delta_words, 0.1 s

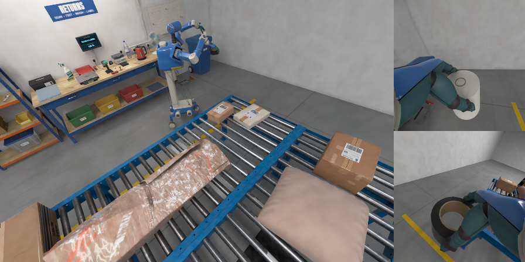R 153 767 2289, 25 91 34, 81 0 -59, 96, tips 15 -14 121, 21 111 120, 4 107 125. L 40 690 2943, 52 85 -9, -30 8 -95, 87, tips 15 -1 125, 20 -106 124, 4 -99 126. Base. Camera 2012, -7 69 72, 99 10 0

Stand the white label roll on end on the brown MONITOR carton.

R left 3 up 2 tipaway 0 close 2t500515503i500488504m500488501 L left 4 up 3 tipaway 0 close 15t502463497i499516504m501514500 B531494489
